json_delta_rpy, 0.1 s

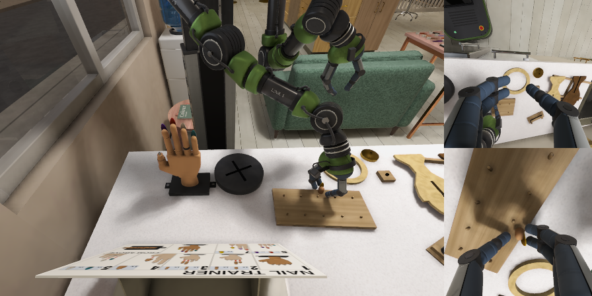R 623 188 35, 0 0 -100, -96 -28 0, 24, tips 0 -21 146, 12 20 146, -12 20 146. L 424 308 252, 6 20 -98, 26 94 21, 26, tips 0 22 145, 12 -21 147, -12 -21 147. Camera 920 -194 584, -70 16 -69, 26 97 -3

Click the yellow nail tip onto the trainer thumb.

{"right": {"grip": 0.14, "thumb": {"thumb_x": 0.0, "thumb_y": 5.8, "thumb_z": -0.2}, "index": {"index_x": 0.0, "index_y": -3.9, "index_z": -0.1}, "middle": {"middle_x": 0.0, "middle_y": -3.9, "middle_z": -0.1}}, "left": {"grip": 0.21}}
